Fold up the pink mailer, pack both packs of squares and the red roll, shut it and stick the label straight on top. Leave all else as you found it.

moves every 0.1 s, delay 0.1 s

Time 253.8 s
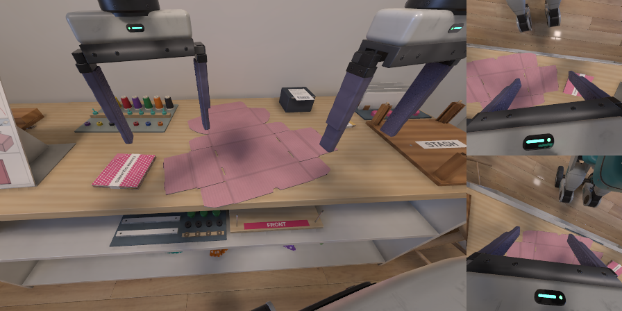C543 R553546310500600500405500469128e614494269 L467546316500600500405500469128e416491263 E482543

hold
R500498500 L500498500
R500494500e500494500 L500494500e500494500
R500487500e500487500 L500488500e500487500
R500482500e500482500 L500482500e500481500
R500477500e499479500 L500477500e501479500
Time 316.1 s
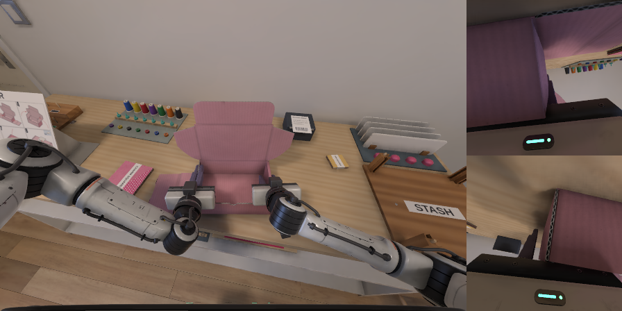C549 R528631338504563577400507500034e595595257 L468621342499533594400500499002e407557294 E500549

R506510506508501492500e496503499
hold
hold
hold
R499504504505502507500
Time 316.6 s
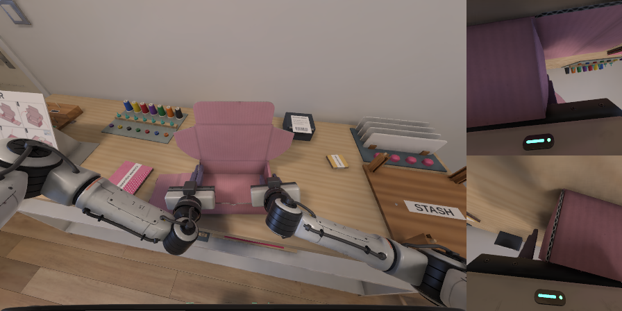C549 R529630338508561579401514499034e594595259 L468621342499533594400500499002e407557294 E500549

R496497504505502513466 L499505501503500500518
R498495504506502510500
R499497504505501504500
hold
hold
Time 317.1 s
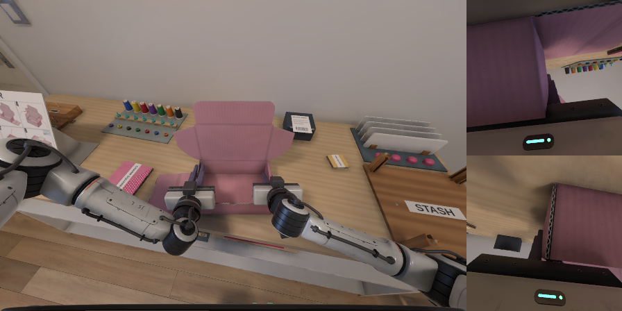C549 R528629338501560580400501501009e596595256 L468620342499533594400501499020e407557294 E500549

L499506501
L499504500503500501500
L499493497e495508495
L499480493e486510490
L499471492e485506490
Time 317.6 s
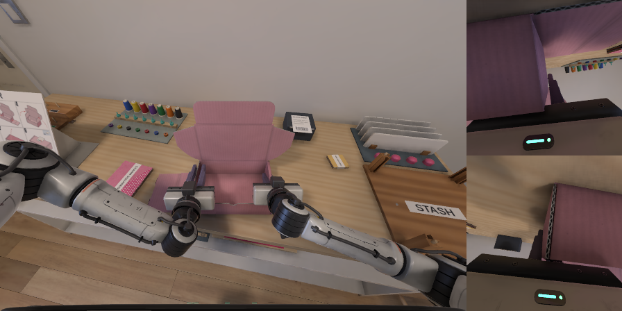C549 R528628338502560580400501501009e596595255 L468618341499532595400500499020e406558293 E500549

L496471493500498499480
L478483492489492490500
L459496490478486481500e453477476
L450502488472482476500e445471465
L451503487471481476500e447469458
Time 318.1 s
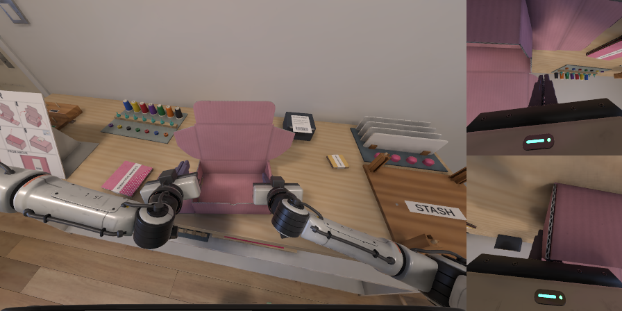C549 R528628338502560580400501501009e596595256 L455609336494552585403517482000e391554285 E500549

R499501501 L454505486471480476500e455471455
L457508486471477476500
R499501501501499500500 L464514489474473480500
R498501501 L471522492476469484500
R499501501 L476530493476466487500
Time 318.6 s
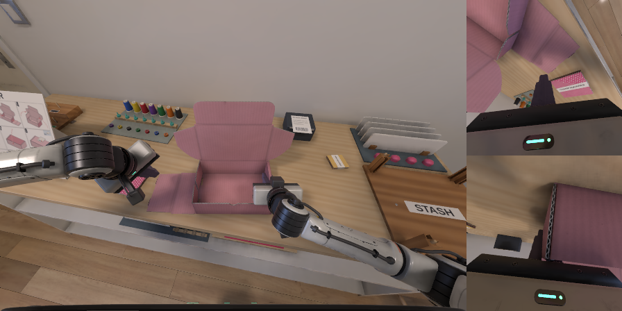C549 R528629339501560580400501501009e596595256 L433613329495589545435531431000e370541265 E500549

R498500501 L478533493476463489500e508506512
L479533494477462490500e509506513
L482530494478465490500
L489518496486478494500
hold
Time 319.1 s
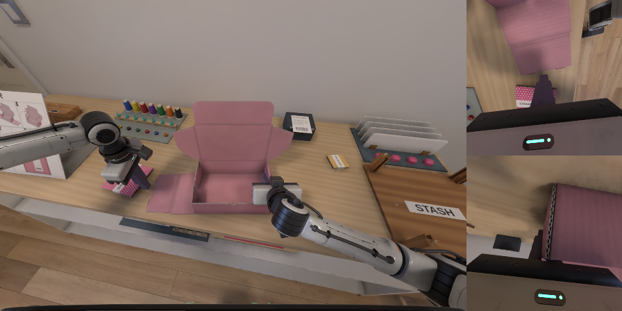C549 R527629338501560580400501500009e596595256 L421629326500600501497501400000e374545270 E500549

R501501500 L501500500
hold
L500502501
L501509502
L503515502500500502500
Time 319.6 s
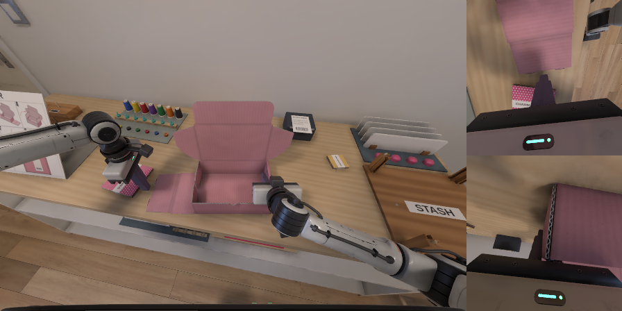C549 R527629339501560580400501501009e596595256 L422631327500600500500500400000e375546271 E500549

L506512502
L509505500
L506501500
hold
L504501500
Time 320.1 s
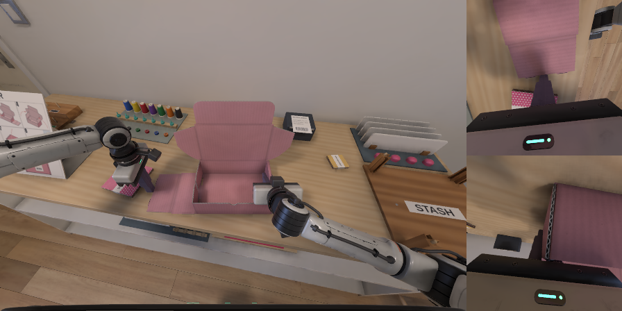C549 R528629339501560580400501501009e596595256 L424634327497600500500500400000e377548273 E500549

hold
L504500500
L504498500
L504494500
L505490500
L506487500
L509482500
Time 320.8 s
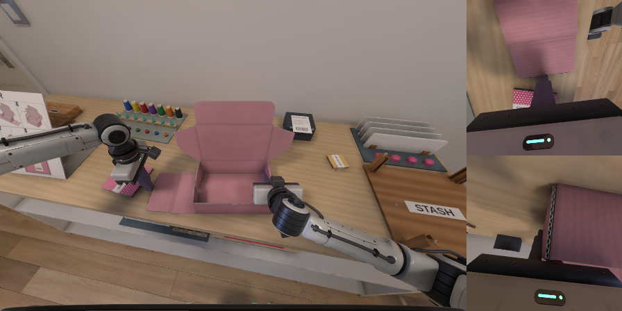C549 R528629339501560580400501501009e596595256 L424631327497600500500500400000e377547273 E500549

L512478500
L511478500
L513481500
R499501500 L511486500e503493505
L505493500e502495503
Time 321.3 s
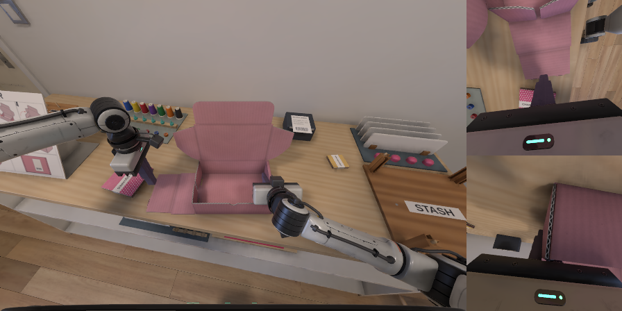C549 R527629339501560580400501500009e596595256 L431620327498600500500500400000e378543276 E500549

L489501500e495499494
L476510500e490500488
L476522500
L486530501
L496529500
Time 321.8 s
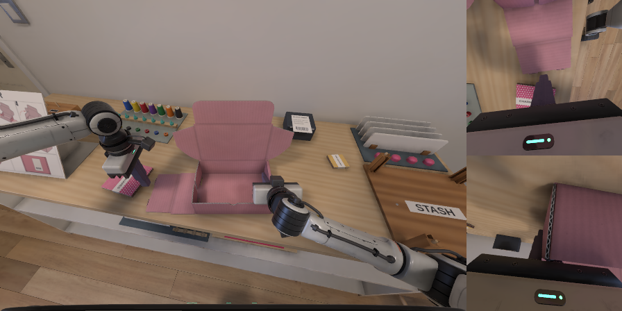C549 R527628339501560580400501500009e596595256 L423628327498600500500500400000e375544272 E500549

L502522500
L505510500
L506502500
L505499500
hold
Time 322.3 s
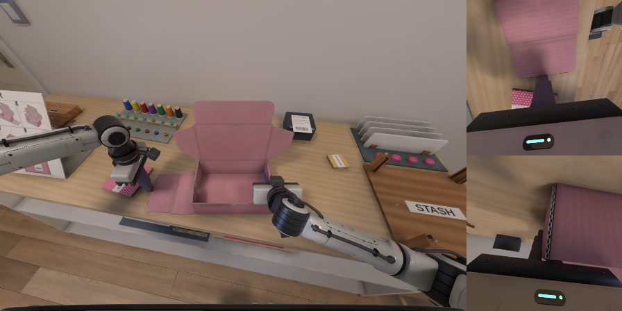C549 R528628339501560580400501500009e596595256 L423633327497600500500500400000e377547273 E500549

hold
hold
L505497500
L505494500
L506491500
L507488500
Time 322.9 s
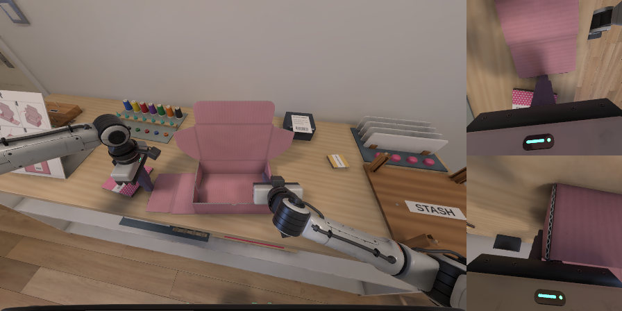C549 R528628339501560580400501500009e596594256 L424632327497600500500500400000e377546273 E500549

L510483500
L513480500
L511480500
L512482500
L508490500
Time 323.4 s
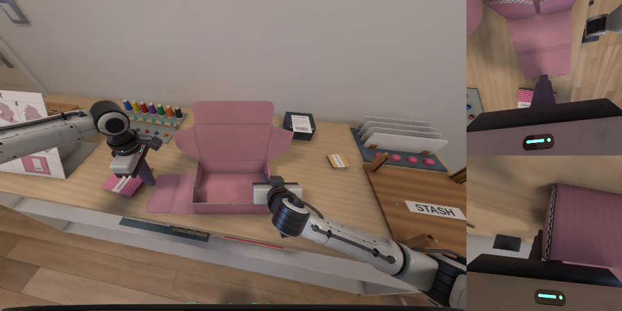C549 R527628339501560580400501500009e596595256 L429622327498600500500500400000e377544275 E500549

L503497500
hold
hold
L487508501500500499500
L476516501500500498500
L478523500e492503489
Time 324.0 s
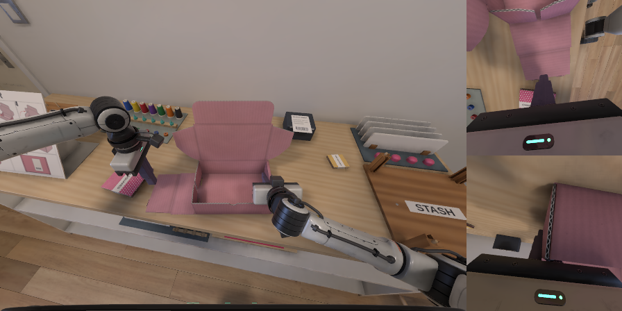C549 R527628338501560580400501500009e596595256 L428622327498600500500500400000e377544274 E500549

L487526500
L495522500
L501515500
L506507500
L510503500
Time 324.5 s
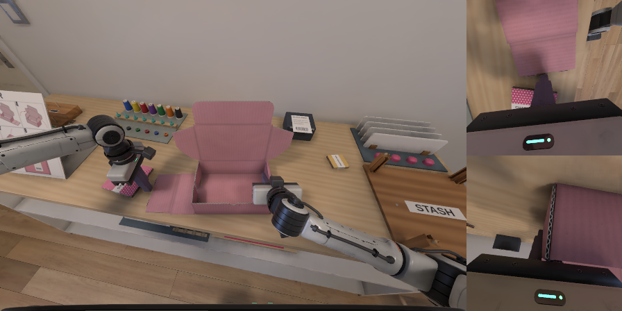C549 R527629339501560580400501500009e596595256 L422633327500600500500500400000e375547272 E500549

L508501500
hold
hold
hold
L505499500
L506497500
